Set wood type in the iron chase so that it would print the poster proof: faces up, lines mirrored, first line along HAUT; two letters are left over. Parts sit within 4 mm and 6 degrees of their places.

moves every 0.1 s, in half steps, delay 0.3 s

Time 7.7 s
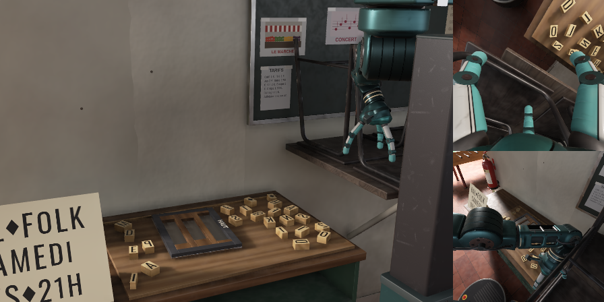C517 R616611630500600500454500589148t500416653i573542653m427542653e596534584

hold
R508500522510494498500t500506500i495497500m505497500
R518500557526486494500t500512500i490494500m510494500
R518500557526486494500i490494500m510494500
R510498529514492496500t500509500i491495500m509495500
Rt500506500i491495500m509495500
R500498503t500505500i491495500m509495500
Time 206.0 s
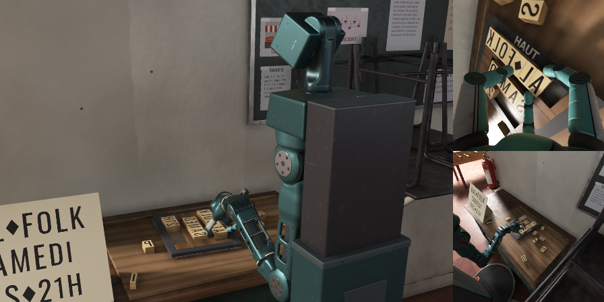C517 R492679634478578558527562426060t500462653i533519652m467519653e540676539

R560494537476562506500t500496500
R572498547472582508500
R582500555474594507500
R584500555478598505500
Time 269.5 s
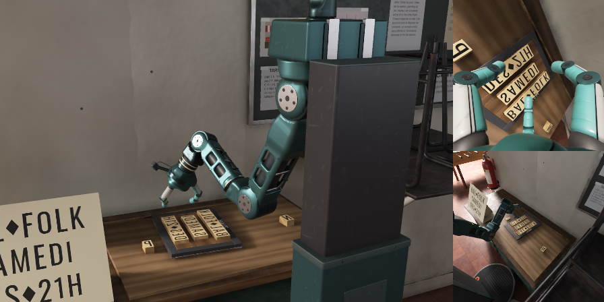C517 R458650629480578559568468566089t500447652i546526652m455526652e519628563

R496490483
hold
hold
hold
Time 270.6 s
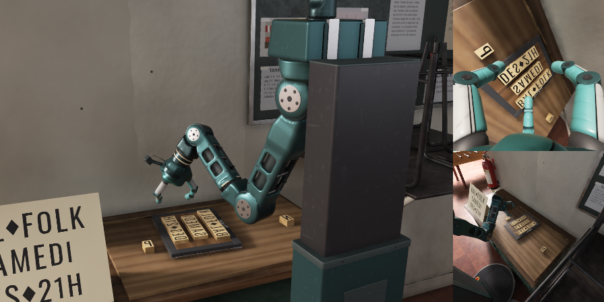C517 R455642618480579558568468566089t500447652i546526652m454526652e518629559

done
